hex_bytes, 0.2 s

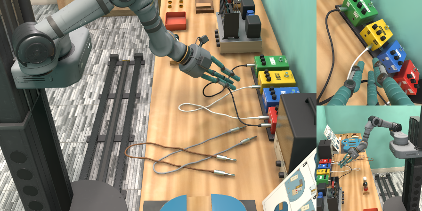R 206 805 1211, 78 62 10, 61 -79 7, 24. Base. Camera 884, -4 59 81, 100 6 0

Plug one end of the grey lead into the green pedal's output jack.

6057637427EF8657A7D03800800800
